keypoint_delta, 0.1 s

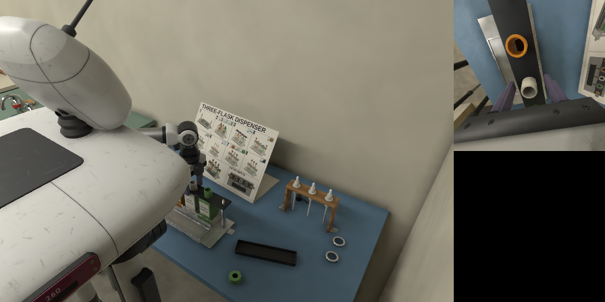R -130 722 847, 1 100 0, 59 -1 81, 58. Base. Camera 852, -1 56 83, 100 1 0

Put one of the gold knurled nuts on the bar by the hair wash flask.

R500488500 B500500500
